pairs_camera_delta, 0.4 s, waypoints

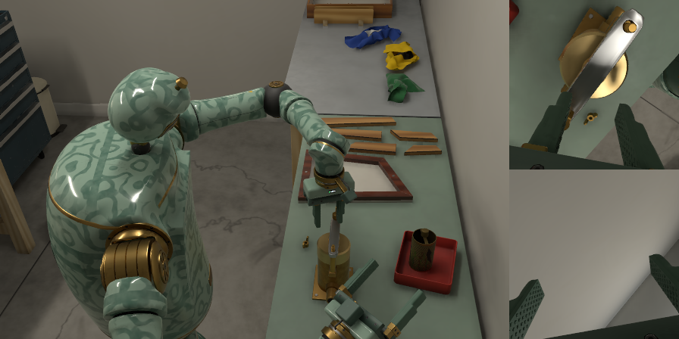R 244 197 975, 70 -70 16, -51 -32 80, 106. L 179 122 1346, 7 80 59, -98 18 -13, 44. Base. Camera 1104, -7 -81 -59

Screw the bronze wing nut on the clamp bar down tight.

R: position x=+0 y=-1 z=+0 | L: position x=-17 y=-25 z=+37 rotation rx=-0.1 ry=-0.2 rz=+0.1 grip=-1 | base forward=+0 left=+0 turn_left=+0.0
